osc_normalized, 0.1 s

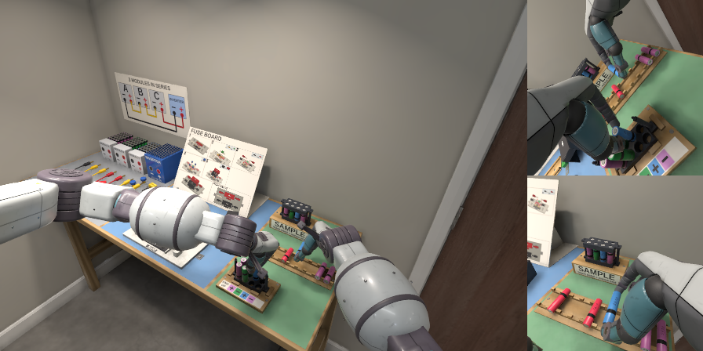R 817 -56 946, 0 47 -88, 100 7 4, 39, tips 21 17 153, 22 98 155, 9 56 78. L 679 35 940, 6 25 -97, -98 18 -1, 8, tips 21 -37 153, 24 -73 155, 9 -56 79. Base. Camera 144 -287 1622, 75 44 -50, 52 -85 4

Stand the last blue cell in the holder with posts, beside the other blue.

[-0.041, 0.028, 0.046, 0.043, -0.071, 0.082, 0.60, 0.000, 0.000, 0.000, 0.000, 0.000, 0.000, 0.000, 0.000, 0.000, 0.000, 0.000, 0.000, 0.000, 0.000, 0.000, 0.83, -0.003, 0.013, 0.000, -0.004, -0.026, -0.002, 0.000, 0.000, 0.000, 0.000, 0.000, 0.000]
